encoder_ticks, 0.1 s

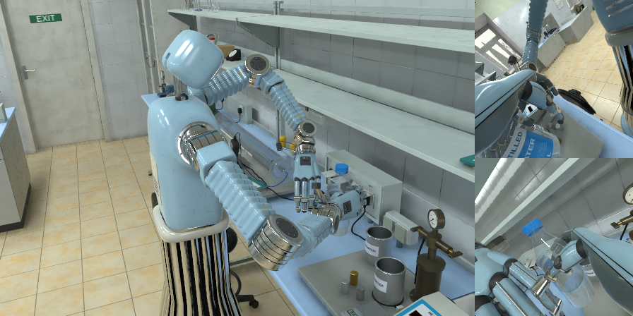R joints 10 69 -39 116 -123 -3 -101, 462 -127 290, -2 96 -29, 100 2 0, 84, tips 17 38 129, 25 137 127, 7 139 127, -11 139 122, -27 136 107. L joints 106 34 -120 100 4 33 73, 343 -105 275, 0 0 -100, 46 89 0, 56, tips 16 -53 128, 25 -125 127, 6 -126 128, -11 -126 122, -27 -129 106. Torso joints 641. Camera -242 -1197 927, 30 88 -37, 94 -35 -5
2161,2829,1610,3363,644,2010,897,84,17,38,129,25,137,127,7,139,127,-11,139,122,-27,136,107,3256,2437,686,3182,2090,2419,2877,56,16,-53,128,25,-125,127,6,-126,128,-11,-126,122,-27,-129,106,641

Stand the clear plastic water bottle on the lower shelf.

2163,2856,1698,3421,681,2086,923,69,16,49,130,24,124,128,7,131,127,-11,137,122,-28,136,106,3256,2446,685,3209,2091,2397,2877,56,17,-53,128,25,-125,127,7,-127,128,-12,-127,122,-27,-129,106,641
